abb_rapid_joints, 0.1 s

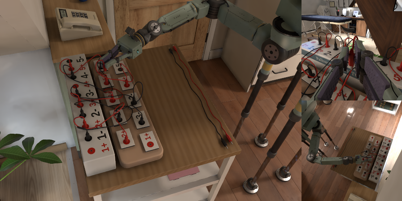R joints 73 92 -89 98 -34 7 -54, 918 -88 182, 86 51 -6, 51 -86 1, 11. Torso joints 621. Base. Camera 1041 749 920, -23 -62 -75, -95 30 4
MoveAbsJ [72.8,92.5,-89.3,97.9,-34.3,6.8,-54.0], vmax, fine, tool0;
g_MoveTo 10.6;
Set_torso [620.7];
Set_base [0.0,0.0,0.0];

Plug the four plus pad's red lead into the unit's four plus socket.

MoveAbsJ [63.8,106.2,-103.0,97.7,-22.3,-18.2,-51.2], vmax, fine, tool0;
g_MoveTo 0.5;
Set_torso [617.2];
